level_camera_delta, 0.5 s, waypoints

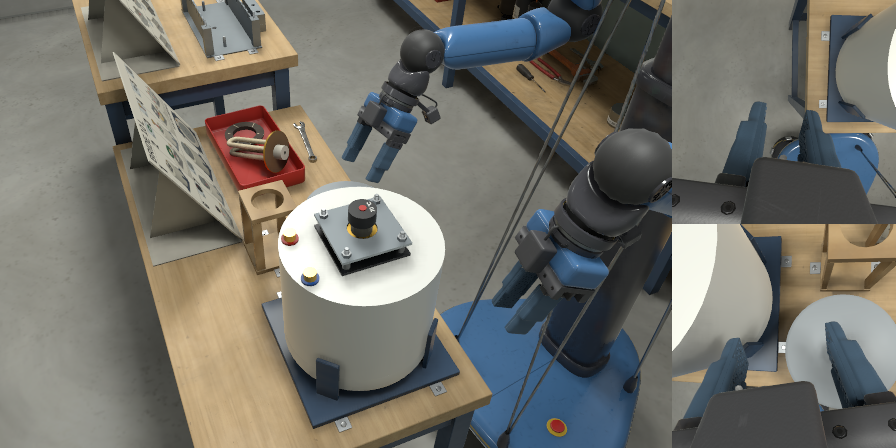R 55 738 926, -44 84 -33, -55 4 83, 66. L 217 607 485, -37 93 -8, -22 0 98, 30. Base. Camera 1691, 1 69 72, 100 -1 0

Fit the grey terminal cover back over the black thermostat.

R496602571509522493500 L500500500
